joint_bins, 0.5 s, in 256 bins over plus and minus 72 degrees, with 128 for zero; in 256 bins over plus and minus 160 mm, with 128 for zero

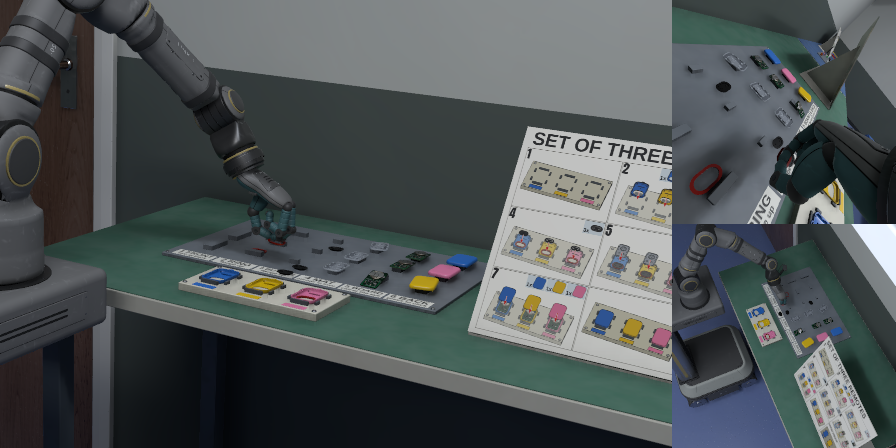R joints -3 26 -22 110 -35 40 99, 447 -194 36, 0 7 -100, 3 -100 -7, 0, tips 15 33 90, 16 43 91, 6 38 54. Torso joints 484. Base. Camera -993 -1041 503, 86 44 -25, 47 -88 6

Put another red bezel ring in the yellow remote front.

142 109 115 157 118 107 109 0 128 128 128 128 128 128 128 128 128 128 128 128 128
